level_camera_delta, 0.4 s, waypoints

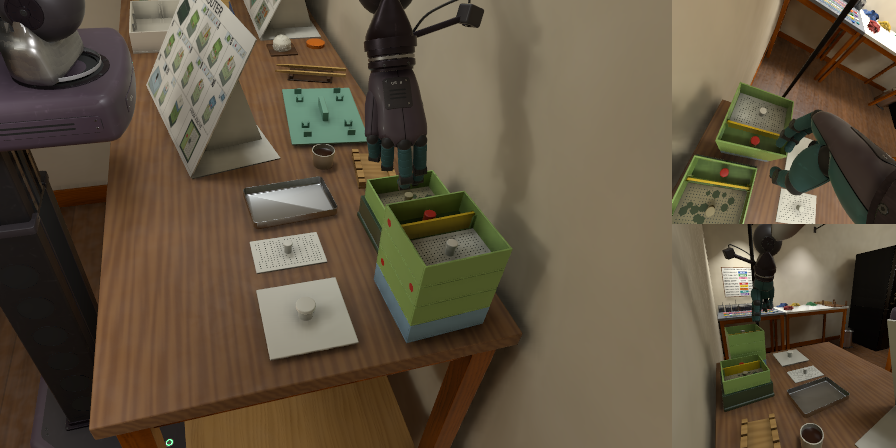R 124 407 580, 14 97 19, 7 18 -98, 28, tips 15 26 124, 23 68 125, 6 69 125, -10 40 66, -21 39 59. Base. Camera 625, 4 67 74, 100 -6 0

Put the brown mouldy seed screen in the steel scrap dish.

R507516538493441496500t500500500i500500499m500500500r500500500l500501499
